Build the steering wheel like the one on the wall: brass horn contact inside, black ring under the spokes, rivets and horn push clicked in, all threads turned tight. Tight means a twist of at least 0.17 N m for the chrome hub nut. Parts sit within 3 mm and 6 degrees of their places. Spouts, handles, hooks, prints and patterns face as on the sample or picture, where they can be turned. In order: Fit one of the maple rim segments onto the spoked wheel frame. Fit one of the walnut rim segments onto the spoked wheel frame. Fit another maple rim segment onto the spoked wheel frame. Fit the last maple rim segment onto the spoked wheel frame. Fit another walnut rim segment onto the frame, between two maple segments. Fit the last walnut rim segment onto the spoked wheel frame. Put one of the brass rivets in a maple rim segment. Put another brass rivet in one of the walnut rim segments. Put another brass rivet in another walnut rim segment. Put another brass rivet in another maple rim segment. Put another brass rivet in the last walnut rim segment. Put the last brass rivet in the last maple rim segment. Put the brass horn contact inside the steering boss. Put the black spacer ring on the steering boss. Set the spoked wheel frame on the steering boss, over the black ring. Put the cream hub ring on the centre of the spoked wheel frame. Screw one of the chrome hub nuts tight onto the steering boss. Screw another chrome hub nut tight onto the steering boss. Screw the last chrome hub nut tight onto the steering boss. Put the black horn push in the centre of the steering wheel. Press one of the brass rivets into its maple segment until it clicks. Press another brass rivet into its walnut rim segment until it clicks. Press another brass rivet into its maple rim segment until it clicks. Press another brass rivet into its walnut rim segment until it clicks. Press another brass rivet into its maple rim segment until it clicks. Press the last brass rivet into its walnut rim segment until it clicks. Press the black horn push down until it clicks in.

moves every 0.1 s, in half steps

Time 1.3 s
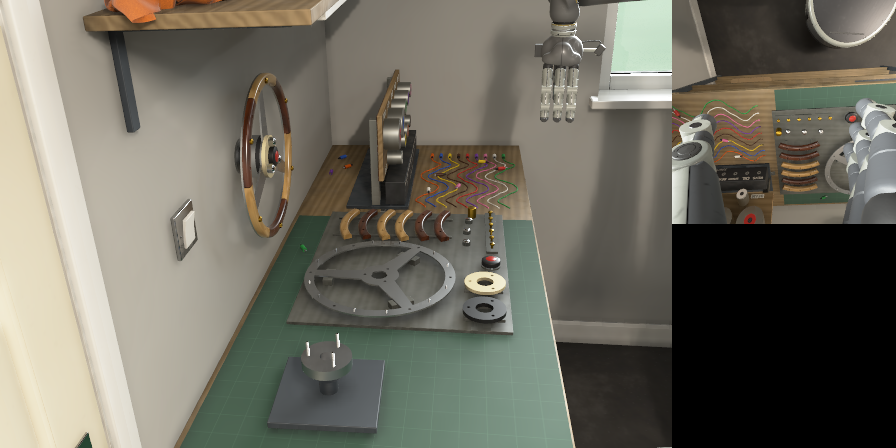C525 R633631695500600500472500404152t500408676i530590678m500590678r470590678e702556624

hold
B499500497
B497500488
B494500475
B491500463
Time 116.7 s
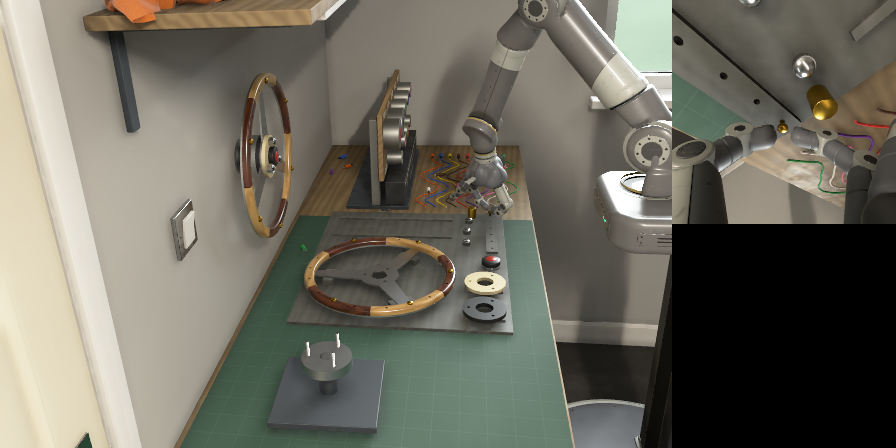C525 R596711710515597518443494582014t500480658i530623659m500517661r470625657e610560651

hold
hold
hold
Rt500504500i500502498m500495499
Rt500505500
Rm500495500
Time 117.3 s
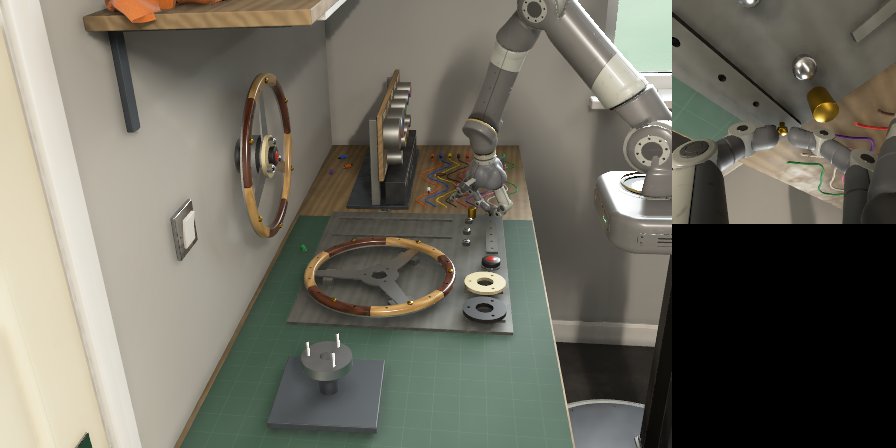C525 R596712709514597518443493582007t500483658i530622659m500513660r470625657e610560651

Rt500504500m500495500
Rt500504500m500495500
Rt500500499m500498498
Rt500502498i500500499m500495496r500495504
Rt500504496i500496504m500492494r500493506
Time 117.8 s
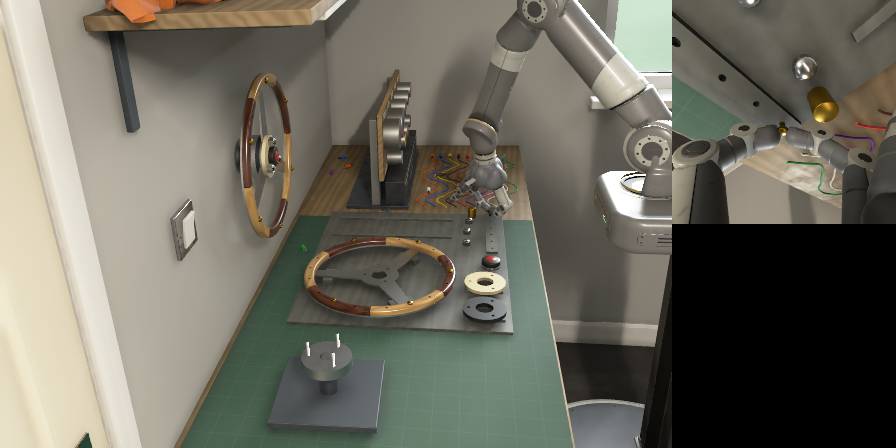C525 R596712709514597518443493582005t500484658i530620661m500512660r470622659e610560651

Ri500493506r500492506
Rt500506497i500492506m500491496r500492506
Ri500493505r500492506
Ri500494504r500492505
Ri500494504r500492505
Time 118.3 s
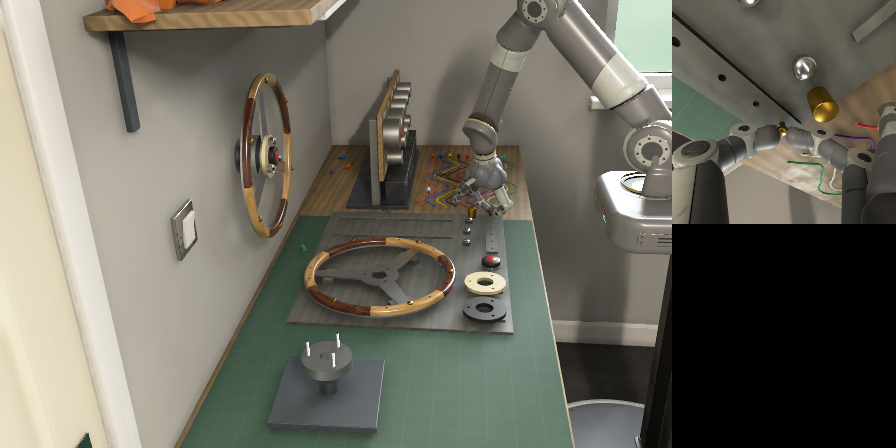C525 R596712709514597518443493582004t500484658i530610669m500512660r470610668e610560651

R500496500i500494504r500492505
R500482500i500494503r500492505
R498466499i500497502r500492504
R486450491500494500500i500497501r500491504
R468444478500486500500i500496502r500493503
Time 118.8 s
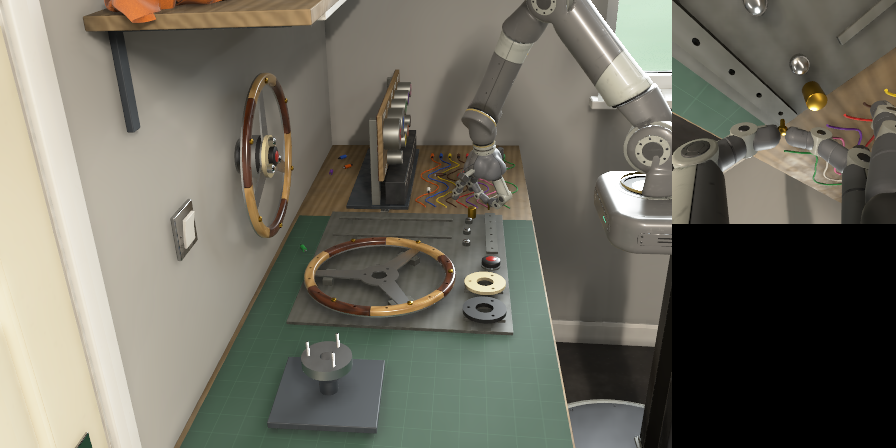C525 R594703708513597518441493580004t500484658i530603673m500512660r470597674e613556648

R435458460500472500500i500497501
R407478445500460500500i500496502
R395490437500454500500
R394498434500454500500i500496502
R396500435500454500500
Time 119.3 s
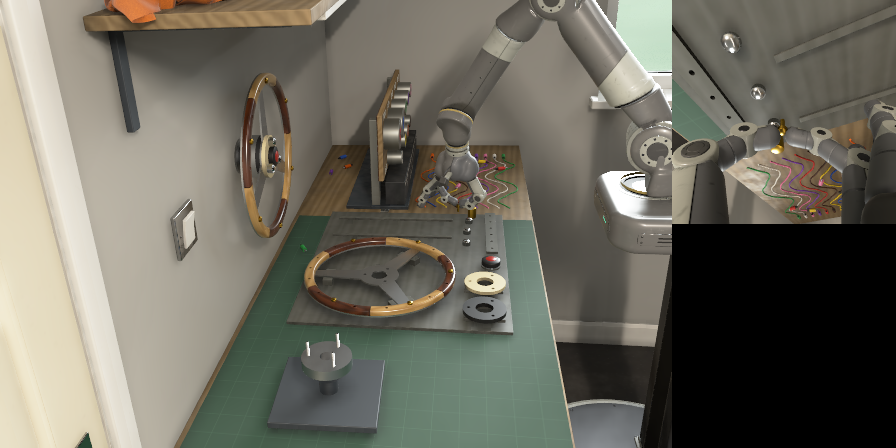C525 R568699692506597522414493551004t500484658i530597675m500512660r470595676e612554638

R393500436500454500500
R393500436500454500500
R395500437500454500500
R393500436499452502500
R394500434499452502500
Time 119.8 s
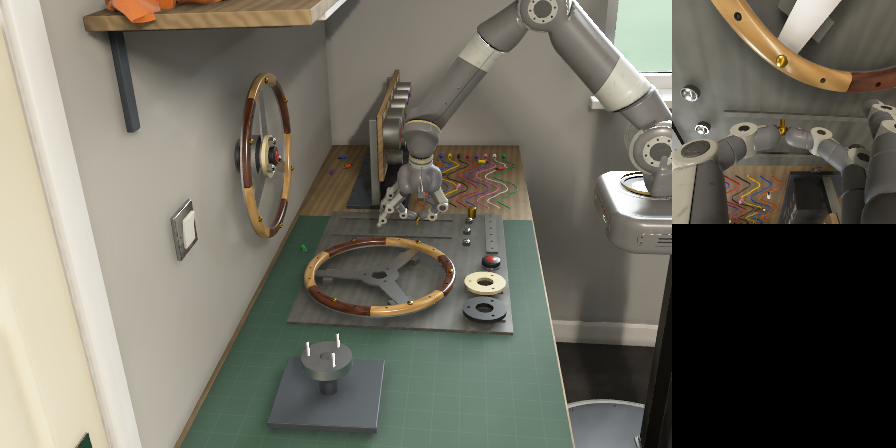C525 R537699674496597522401494508004t500484658i530596676m500512660r470595676e604559634

R395500437499454502500
R395502437499454502500
R395502437499454502500
R395500437499454502500
R393500436499452502500
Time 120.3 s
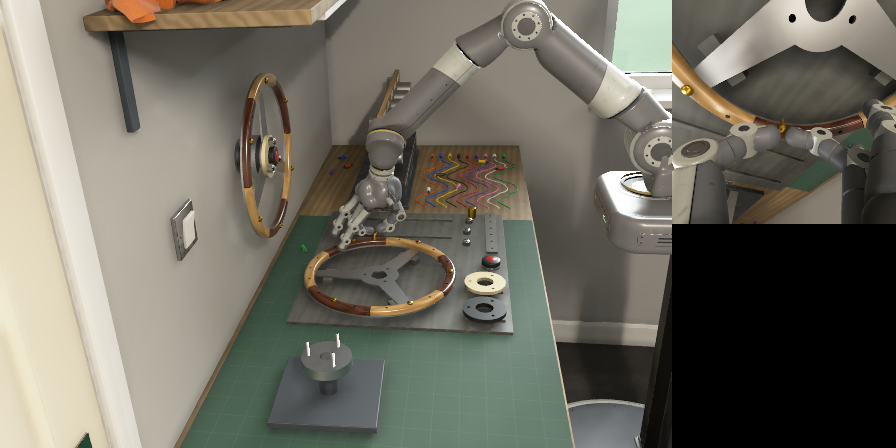C525 R508699656487597518407494464004t500484658i530596676m500512660r470595676e594568633

R394502439501452503500
R395502437501454503500
R395502437499454502500
R398504440499456502500
R406506447499460502500
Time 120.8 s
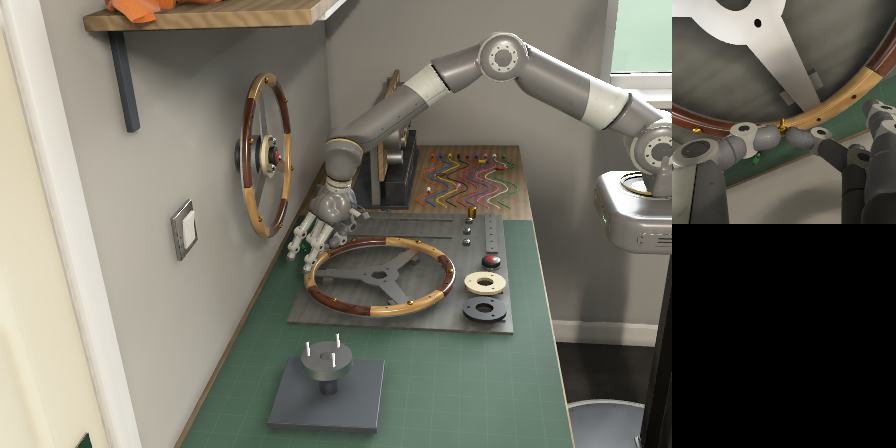C525 R479700639480597511431494428004t500484658i530596676m500512660r470595676e581585632

R428506457499468502500
R451506472501478503500
R477504487
R495500497499498502500
hold
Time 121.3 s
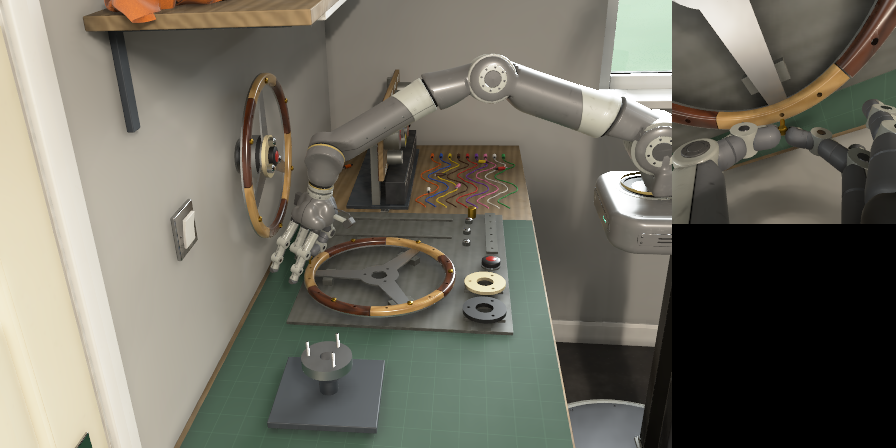C525 R470701634479597508442494419004t500484658i530596676m500512660r470595676e576596630

R501500503
hold
hold
R498506499501500498500
R498512499502500496500
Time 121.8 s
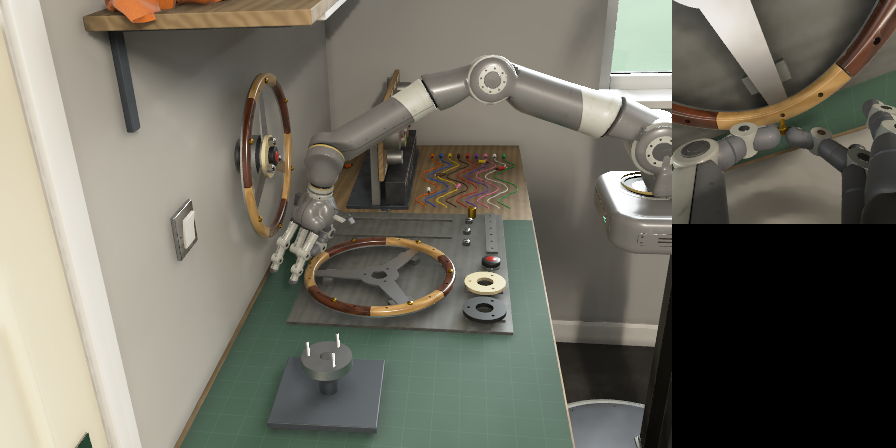C525 R470702634479598508442494419004t500484658i530596676m500512660r470595676e575596630

R498516499
R500512500
R500512500
R500514500
R500516500
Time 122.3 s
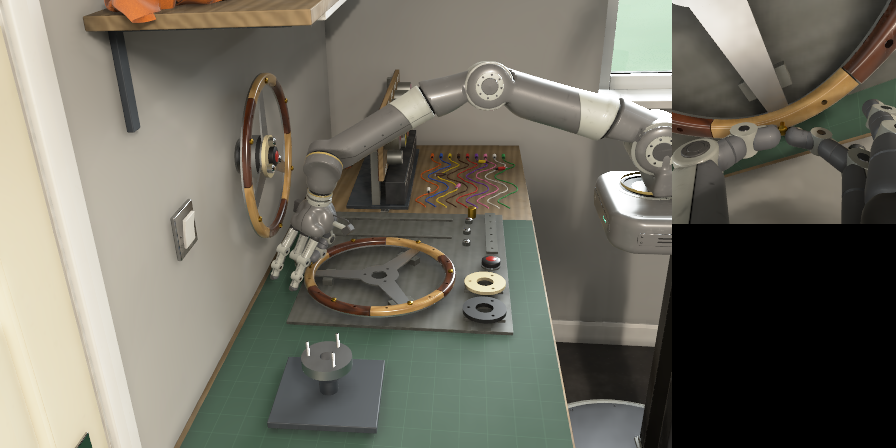C525 R469706634480598508441495419004t500484658i530596676m500512660r470595676e574600630

R500514500
hold
R500502500
hold
hold
R500498500t500504497i500499500m500494496
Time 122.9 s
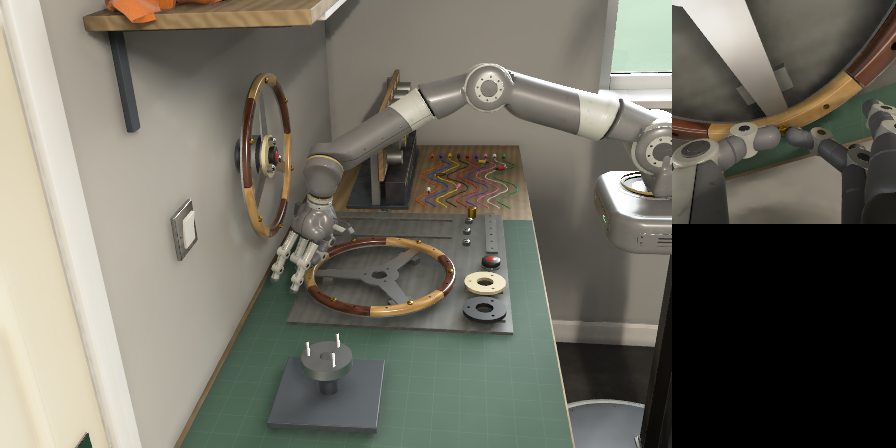C525 R469707634480598508441495419004t500484658i530596676m500512660r470595676e574601630

R500496500t500501499m500498499
R500496500t500499500i500501500m500501500
Rt500498500i500501500m500502500
Rt500496500m500504500
Ri500511494m500506500r500512494
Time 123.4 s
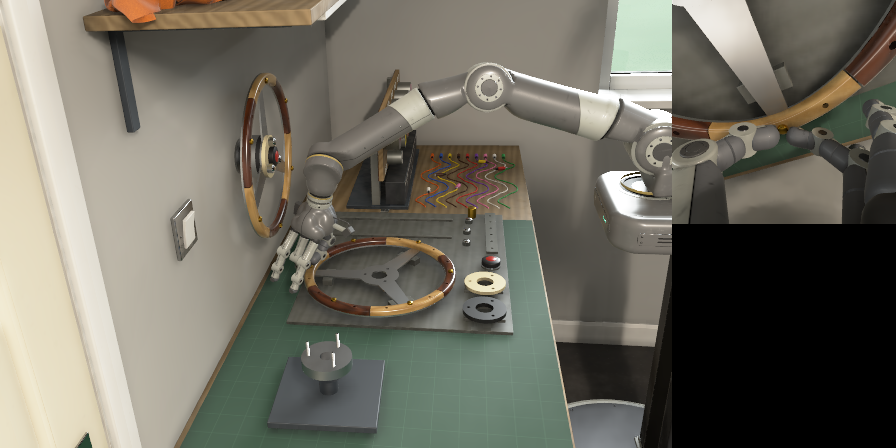C525 R469707634480598508441495419008t500482658i530597676m500513660r470595676e574600630

Ri500516490m500504500r500520489
R502496501t500498500i500516490m500504500
R508480502t500493500i500516489m500508500r500514490
R522464504499498497500i500513490r500511491
R552448511i500509493r500509493
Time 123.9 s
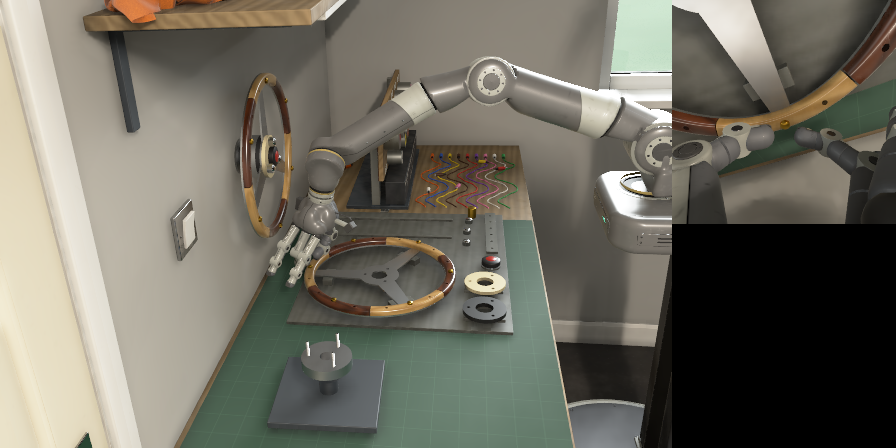C525 R472703634480598508442495419023t500476658i530621661m500523660r470618662e576596631

R579440520499498497500i500504496e556402531
R595434523499496497500i500505496r500503498
R600434523499496497500
R600434523498496495500i500503497r500501499
R601438526498496495500i500501499
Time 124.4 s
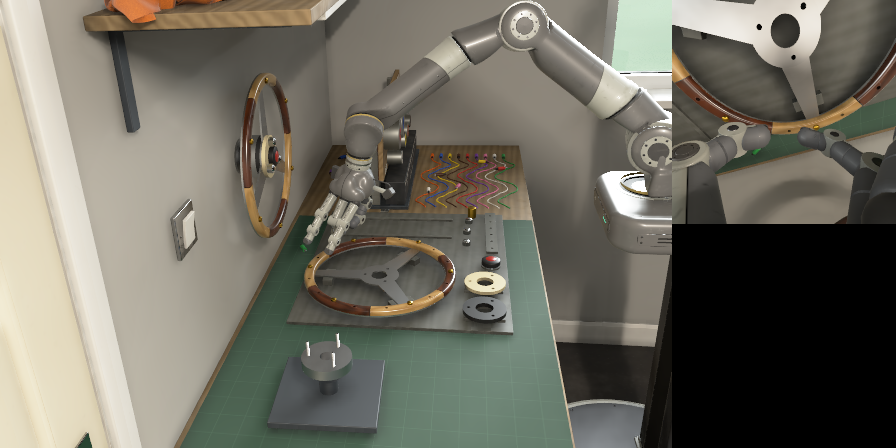C525 R496685640481598507445495417028t500473658i530625657m500525660r470624657e595568637

R603454540498494495500
R605474554497494492500
R602490564497492492500
R600498569497492492500
R602502570497492492500
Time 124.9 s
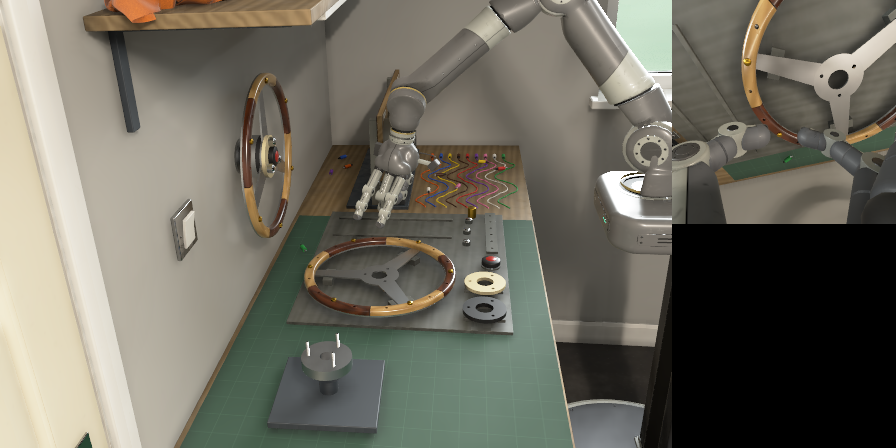C525 R525678654485599504451496413028t500473658i530625657m500525660r470625657e616553644

R602502570499492493500
R602500570499492493500
R600500569499492493500
R600500569499492493500
R600502569499492493500
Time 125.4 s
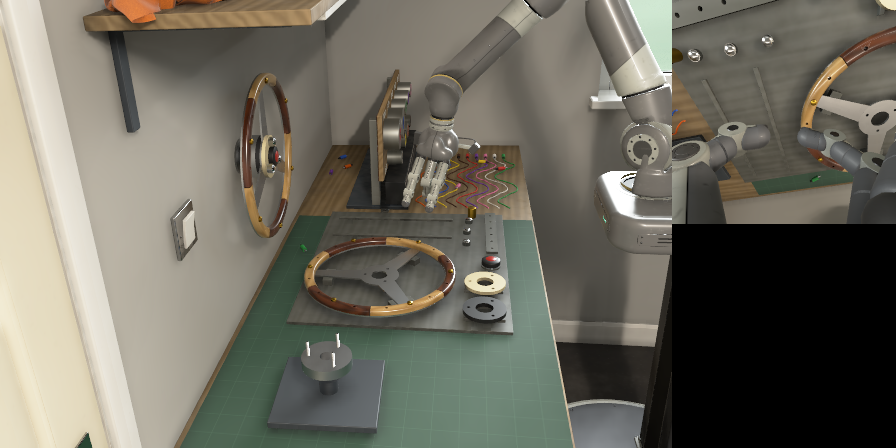C525 R553678674490599502458498409028t500473658i530625657m500525660r470625657e632547648

R600500569499492493500
R600500569499492493500
R599502571499492493500
R593512570499492493500
R563542572499492493500
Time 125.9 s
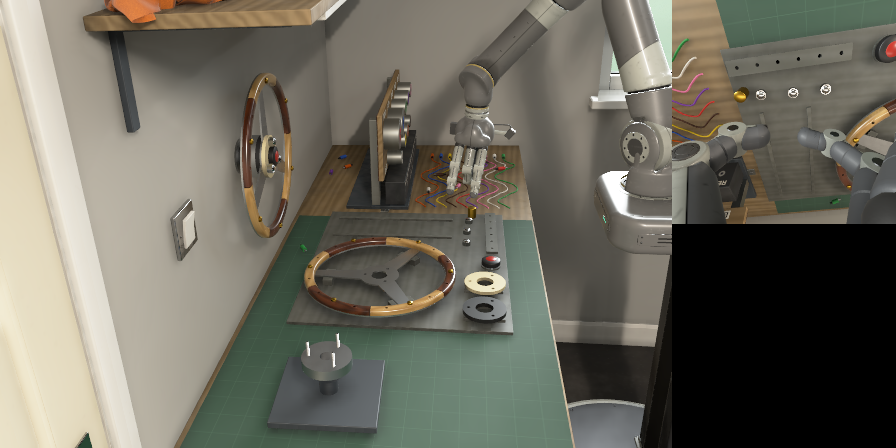C525 R581679693495600500466499406028t500473658i530625657m500525660r470625657e644544651

R529574569501492494500
R502592565501494494500
R493590557500494496500
R492570540
R492548525503498499500
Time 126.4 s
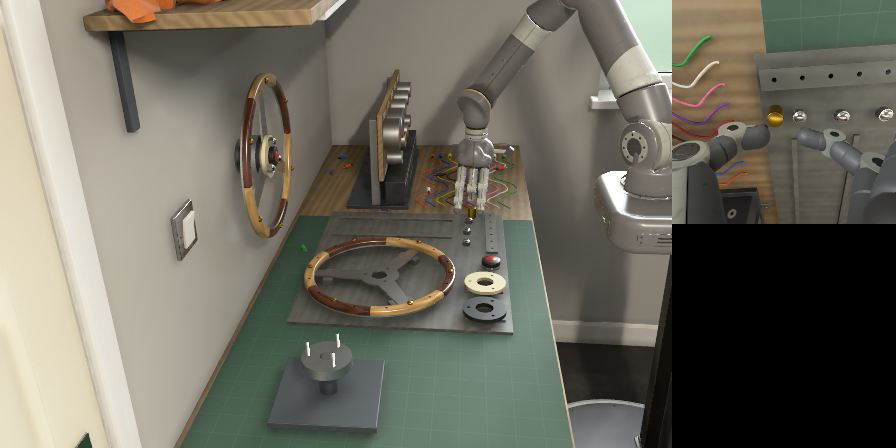C525 R584701710499600499472498404028t500473658i530625657m500525660r470625657e636557671

R494524513
hold
hold
hold
R500512500
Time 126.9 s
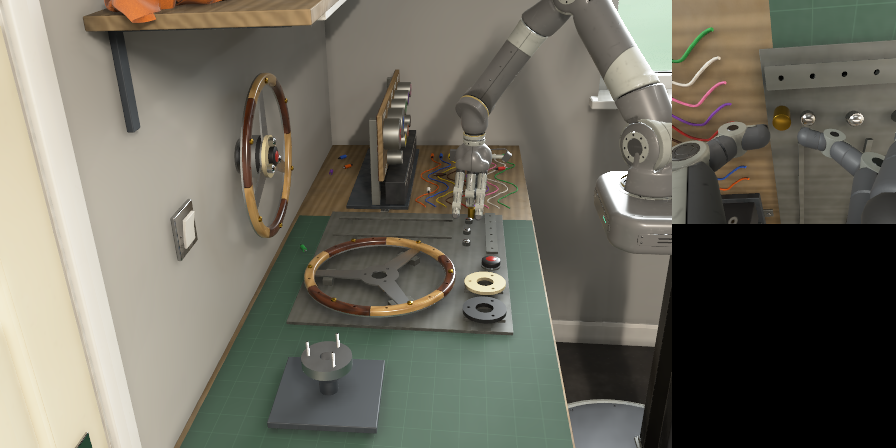C525 R583704711500600500472500404028t500473658i530625657m500525660r470625657e634560673

R500524500
R500526500
R500522500
R498514499
hold
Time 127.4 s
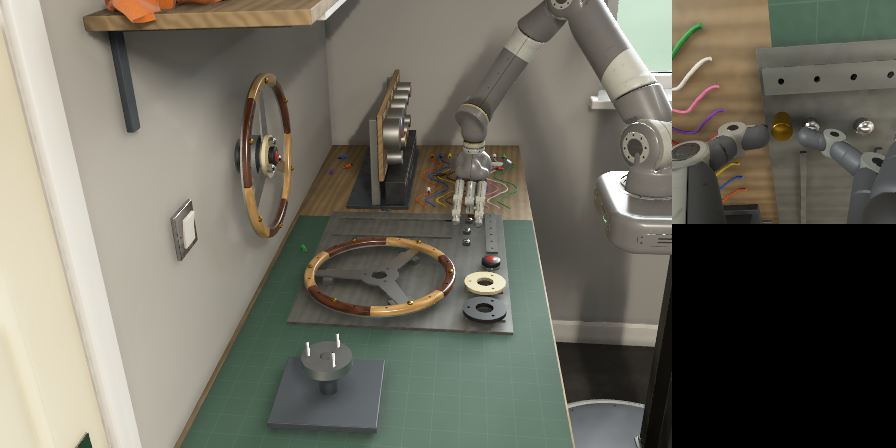C525 R583710711500600500472500404028t500473658i530625657m500525660r470625657e632563675

hold
hold
Rt500505500m500495500
hold
Rt500505500m500495500
Rt500499500m500495500
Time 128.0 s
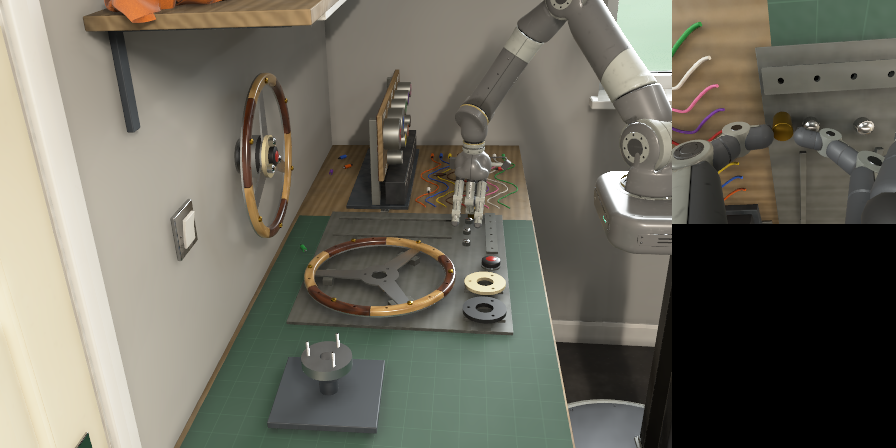C525 R583710711499600500472500404020t500477658i530625657m500520660r470625657e632563675

Rm500495500
Rm500495500
Rt500502499i500499501m500498499r500499501
Rt500504498i500496504m500497497r500496504
Ri500494505r500494505
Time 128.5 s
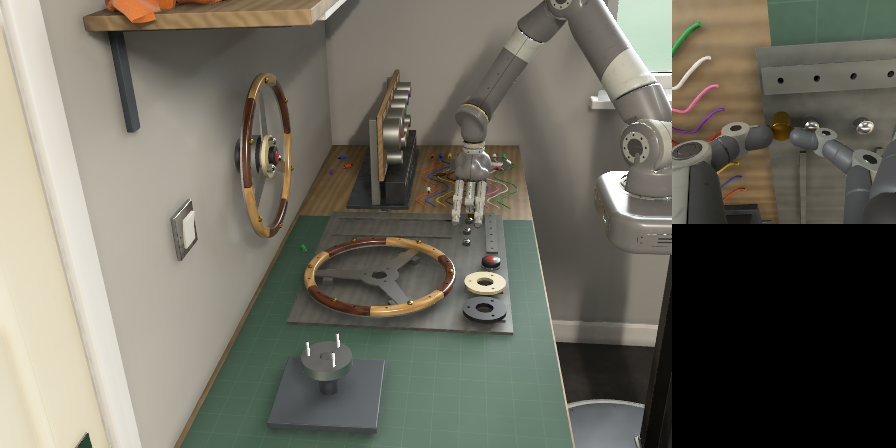C525 R583710711499600500472500404016t500476658i530623659m500516659r470623659e632563675

Rt500505498m500496498r500493506
Ri500496503r500493505
Ri500494504m500495498r500492506
Rt500505498i500492506m500494498r500492505
R500492500t500506498i500492506m500493497r500492505
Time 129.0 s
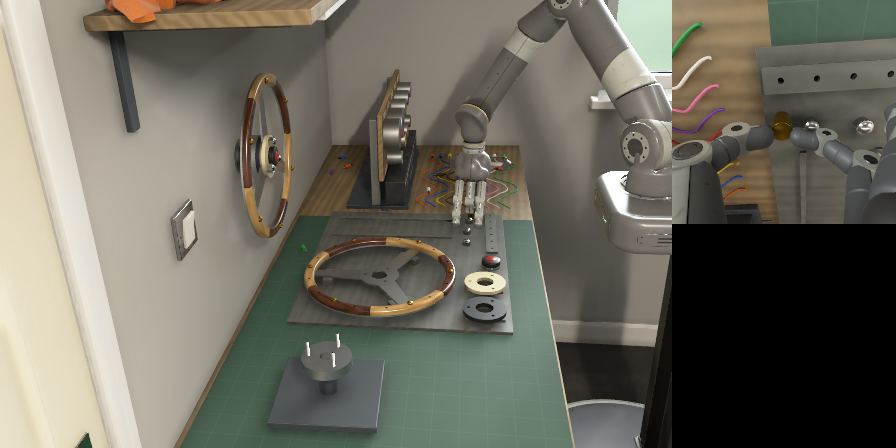C525 R583710711499600500472500404016t500477658i530613666m500517660r470611667e632563675

R500478500i500492505m500492497r500493505
R500460500t500507497i500494504m500491496r500494504
R500442500i500494503m500489495r500493504
R502442501t500508496i500493504
R502456501i500494503m500487494r500494503
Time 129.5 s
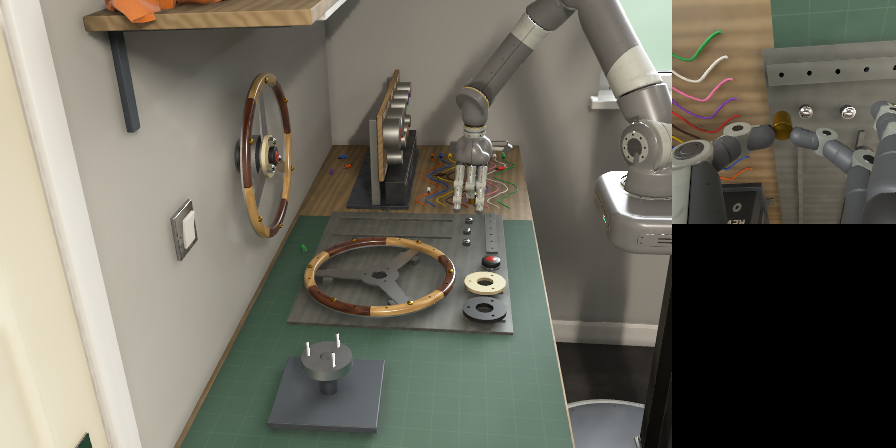C525 R583697711499600500472500404016t500478658i530603672m500517660r470602673e636557670

R500474500i500493504r500494503
hold
R500498500i500495502r500496502
hold
hold
B497500504
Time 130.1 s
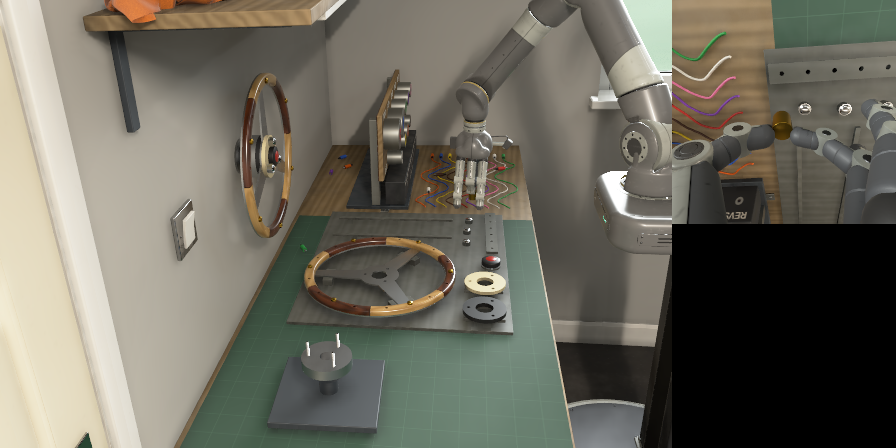C525 R583695711499600500472500404016t500478658i530595676m500517661r470596676e638555668

B487500513
B473499527
R504496497 B460499540
B450498548
R501500498 B444497555
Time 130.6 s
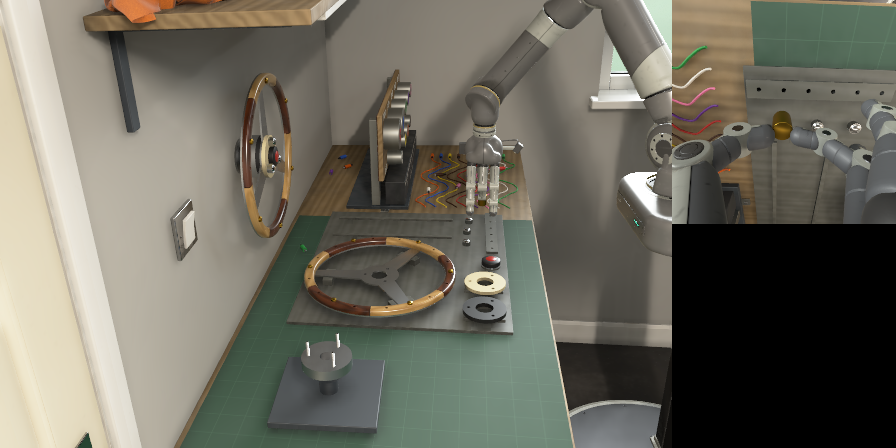C525 R589695698500600500483500401016t500478658i530595676m500517661r470595676e648555661

R501500498500498500500 B441497558
B443497555
R499500502 B448497550
B457498542
B468499530
